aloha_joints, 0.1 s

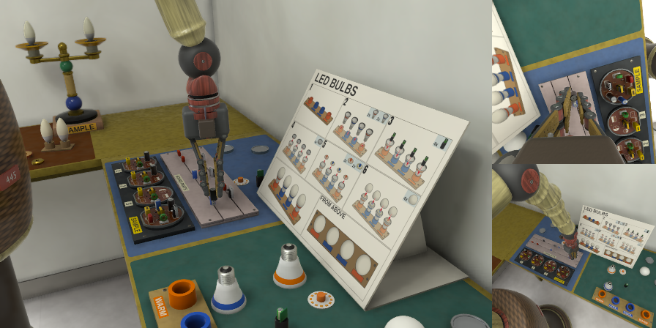R joints -21 37 44 81 -1 18 98, 534 191 855, 1 0 -100, -97 -24 -1, 13. Torso joints 408. Base. Camera 735 -705 1286, -13 91 -39, 99 11 -6
[-0.363, 0.643, 0.759, 1.420, -0.010, 0.307, 1.703, 0.10, 0.408, 0.000, 0.000, 0.000]

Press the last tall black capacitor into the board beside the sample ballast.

[-0.441, 0.596, 0.792, 1.482, -0.014, 0.265, 1.784, 0.00, 0.408, 0.000, 0.000, 0.000]
